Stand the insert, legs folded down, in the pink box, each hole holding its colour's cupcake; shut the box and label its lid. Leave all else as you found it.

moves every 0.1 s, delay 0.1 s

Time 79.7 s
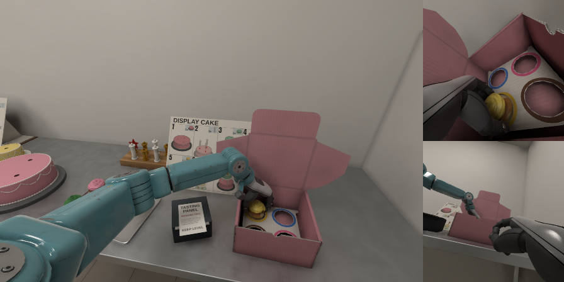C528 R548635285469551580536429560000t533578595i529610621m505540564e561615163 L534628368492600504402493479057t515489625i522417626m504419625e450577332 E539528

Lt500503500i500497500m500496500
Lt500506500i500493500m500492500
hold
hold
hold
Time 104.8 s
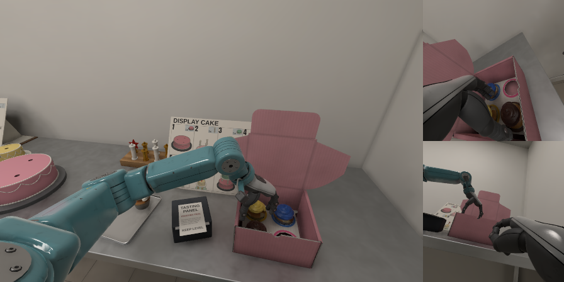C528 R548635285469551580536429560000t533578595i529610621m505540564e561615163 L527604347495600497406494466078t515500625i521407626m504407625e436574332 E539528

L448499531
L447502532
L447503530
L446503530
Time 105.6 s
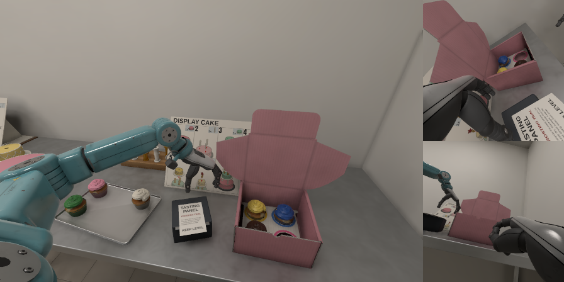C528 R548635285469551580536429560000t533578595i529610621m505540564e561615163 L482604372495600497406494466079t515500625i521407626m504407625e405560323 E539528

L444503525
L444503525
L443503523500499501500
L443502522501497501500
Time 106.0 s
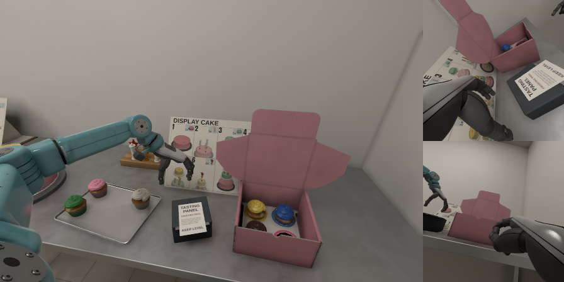C528 R548635285469551580536429560000t533578595i529610621m505540564e561615163 L459606383495600497406494466079t515500625i521407626m504407625e398553319 E539528

L443502520501493501500
L442502518501491501500
L441502516501490501500
L441501515501489501500
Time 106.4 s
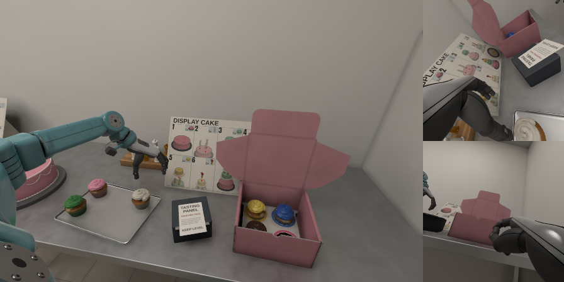C528 R548635285469551580536429560000t533578595i529610621m505540564e561615163 L434606391494600497410494457079t515500625i521407626m504407625e395548317 E539528

L441501513500488501500
L440501510500487502500
L440502507501486502500
L439502504501485502500
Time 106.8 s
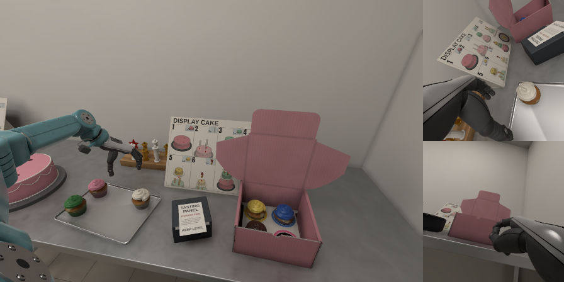C528 R548635285469551580536429560000t533578595i529610621m505540564e561615163 L409607396494600497419493441079t515500625i521407626m504407625e394547316 E539528

L440503499501482502500
L445505496501481502500
L464502497501487502500
L487501499
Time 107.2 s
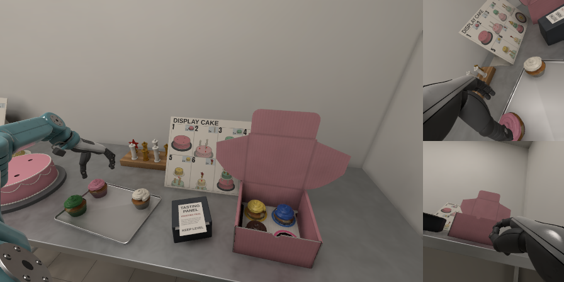C528 R548635285469551580536429560000t533578595i529610621m505540564e561615163 L385608396493600497437493423079t515500625i521407626m504407625e394545315 E539528

L499500500500499501500
hold
hold
hold
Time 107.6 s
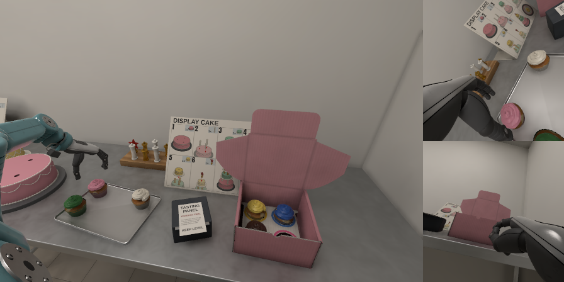C528 R548635285469551580536429560000t533578595i529610621m505540564e561615163 L384608395492600497438492422079t515500625i521407626m504407625e393544315 E539528

L500513501
L499525501
L498532501
L498531502
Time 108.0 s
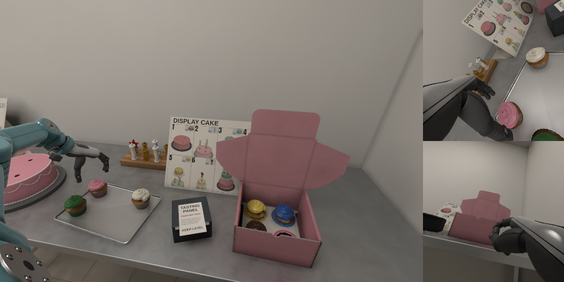C528 R548635285469551580536429560000t533578595i529610621m505540564e561615163 L384615396492600497438492422079t515500625i521407626m504407625e395551316 E539528

L499529501
L500526500
L500518500
L500510500
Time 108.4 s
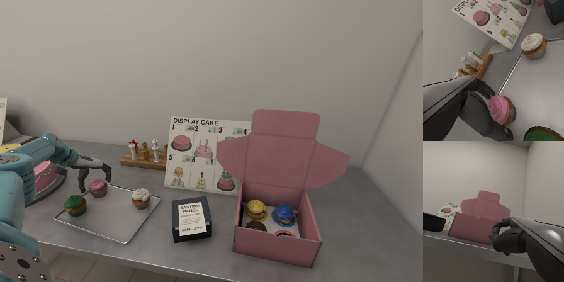C528 R548635285469551580536429560000t533578595i529610621m505540564e561615163 L383626396492600497438493422079t515500625i521407626m504407625e400560319 E539528

L500504500
hold
hold
Lt500499500i500502500m500503500
Lt500493500i500507500m500509500
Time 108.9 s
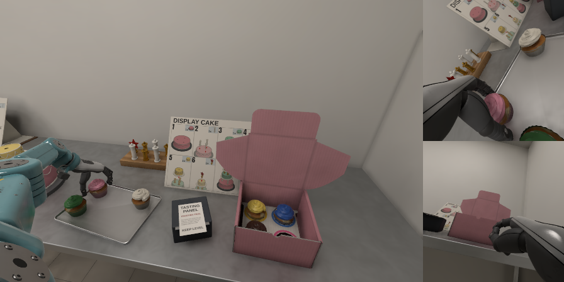C528 R548635285469551580536429560000t533578595i529610621m505540564e561615163 L383628396492600497438492422078t515500625i521407626m504407625e401561320 E539528

Lt500490500i500511500m500512500
Lt500490500i500511500m500512500
Lt500490500i500510500m500505500
Lt500502500i500499500m501500500
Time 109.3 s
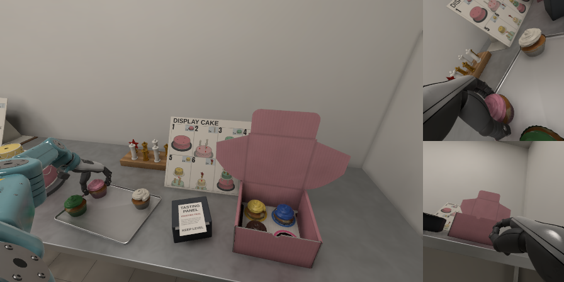C528 R548635285469551580536429560000t533578595i529610621m505540564e561615163 L383628396492600497438492422059t515492625i521418626m504419625e401561320 E539528

Lt500498500i500500499m501500500
Lm500501500
Lt500497500i500502500
Lt500497500m500502500
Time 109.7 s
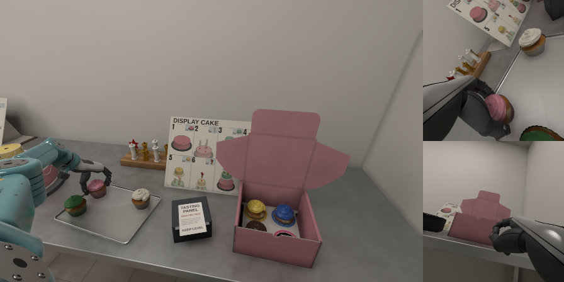C528 R548635285469551580536429560000t533578595i529610621m505540564e561615163 L383628396492600497438492422059t515492625i521417625m504418625e401561320 E539528

hold
Li500502500
Lt500497500
hold
L500493500i500502500m500502500
L500479500
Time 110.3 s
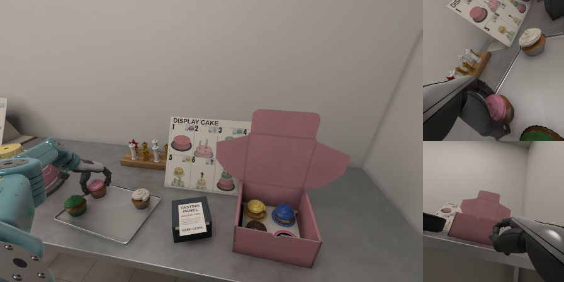C528 R548635285469551580536429560000t533578595i529610621m505540564e561615163 L383628396492600497438492422058t515492625i521418625m504419625e400560319 E539528

L509470504500501500500
L526471510500503500500t500496500
L541475513500504500500
L548477509500504500500
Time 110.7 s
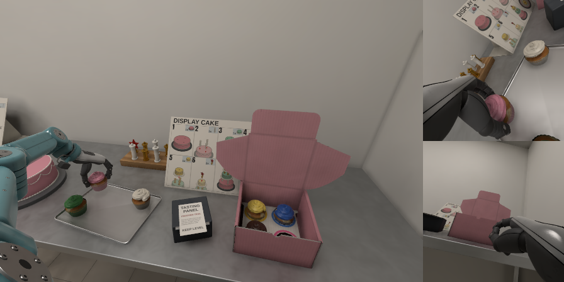C528 R548635285469551580536429560000t533578595i529610621m505540564e561615163 L390617399491600497436492423057t515491625i521419625m504419626e396552317 E539528

L550478501500504499500
L551480495500504499500
L552482491500504499500e493483493
L552484489500504499500
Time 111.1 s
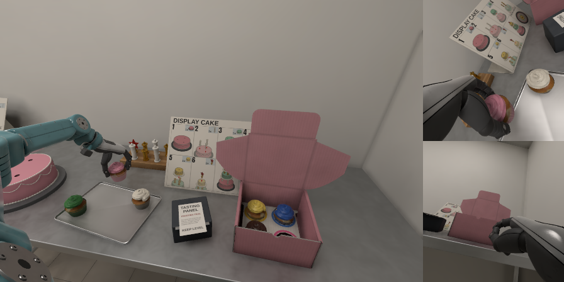C528 R548635285469551580536429560000t533578595i529610621m505540564e561615163 L411608399491600497432492427057t515491625i521419625m504419626e393543315 E539528

L551484486500503499500
L551485484500503500500i500502500m499502500
L551487482500503500500
L551488481500503499500
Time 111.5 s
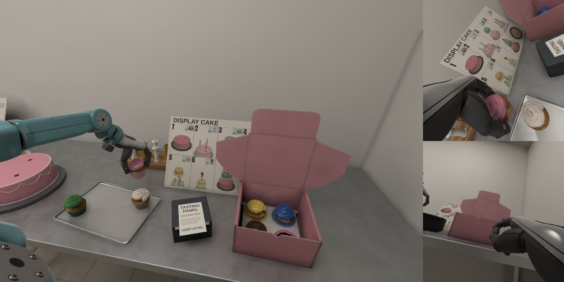C528 R548635285469551580536429560000t533578595i529610621m505540564e561615163 L433601392491600498429492430056t515491625i521419625m504420626e392540313 E539528

L550489480500503499500
L550490479499503499500
L550491478499503499500
L550492478500503500500
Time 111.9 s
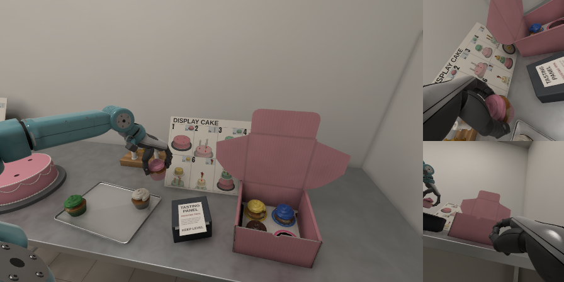C528 R548635285469551580536429560000t533578595i529610621m505540564e561615163 L454597384491600498426492434056t515491625i521419626m503420626e394544316 E539528

L550492478500503500500
L550493477500503499500
L549493476500503499500t500496500i500502500m501502499
L549494476500503500500
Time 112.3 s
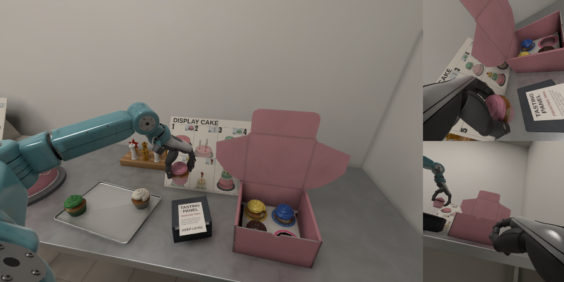C528 R548635285469551580536429560000t533578595i529610621m505540564e561615162 L475594374492600498423492437056t515490625i521419626m503420626e402557322 E539528

L550495476499503500500
L550497476499503500500
L549497475500503500500
L549498475500503500500
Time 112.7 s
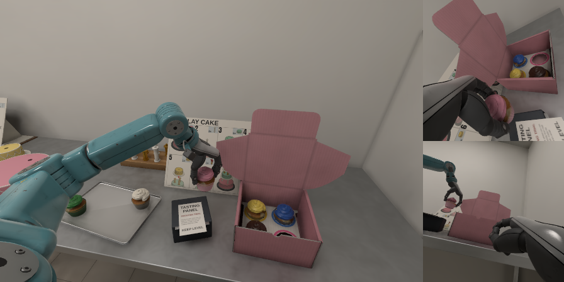C528 R548635285469551580536429560000t533578595i529610621m505540564e561615162 L496592363491600498420492440055t515490625i521420626m504421625e419568329 E539528

L550498476500503500500
L550499476500503500500
L550500476500503499500
L550502476
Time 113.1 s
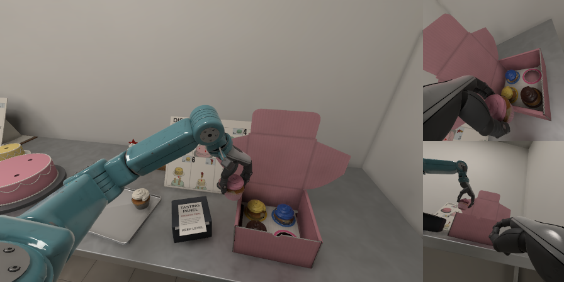C528 R548635285469551580536429560000t533578595i529610621m505540564e561615162 L517591353491600499418492443055t515490625i521420626m504421625e439573333 E539528

L550503478
L550504479
L550508481
L551512485
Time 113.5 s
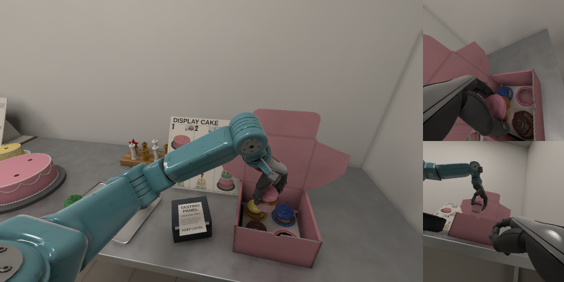C528 R548635285469551580536429560000t533578595i529610621m505540564e561615163 L538593344491600498417492444055t515490625i521420626m504421625e459575332 E539528

L540511491
L520506497
Le502497501
hold
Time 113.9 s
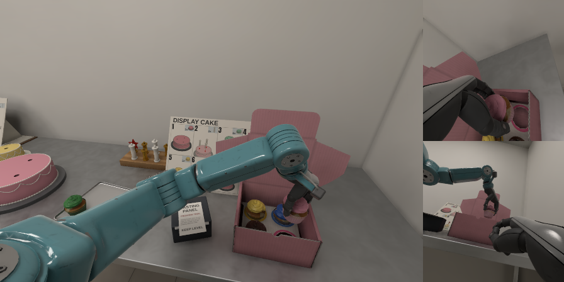C528 R548635285469551580536429560000t533578595i529610621m505540564e561615163 L552597340491600499417492444055t515490625i521420626m504421625e468575330 E539528

L499500500
L500502500
L500514500
L500528500
